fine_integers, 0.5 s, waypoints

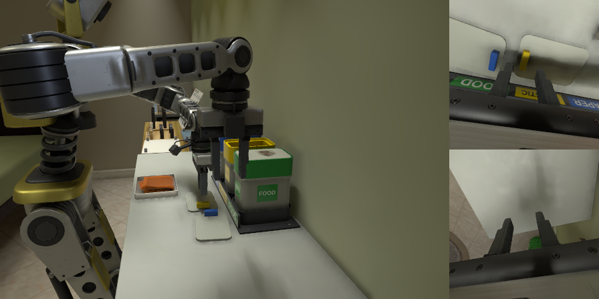R 353 -415 252, 0 0 -100, 100 -7 0, 38. L 371 -58 73, 0 0 -100, 5 100 0, 38. Base. Camera 194 -959 457, 25 93 -27, 96 -26 0
35298,-41543,25181,22913,21465,39,3789,37116,-5820,7309,-748,-31381,1,3790,0,0,0

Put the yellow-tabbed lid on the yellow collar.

35304,-41537,25182,22913,21466,40,3789,37158,-5703,2103,-888,-31391,-22,3790,2,1,0
